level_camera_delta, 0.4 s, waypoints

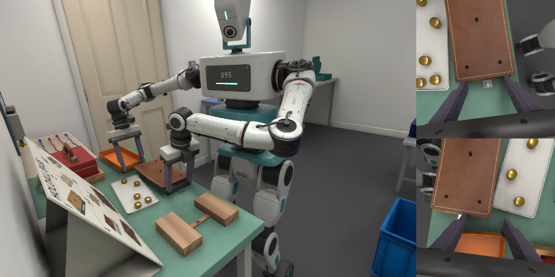R -354 425 883, 16 97 -19, -74 -1 -67, 76. L -135 426 712, -16 97 18, 76 0 65, 76. Base. Camera 1281, -2 34 94, 100 7 0

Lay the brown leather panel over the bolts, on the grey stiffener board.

R499501501 L501501498500500500501 B500500500
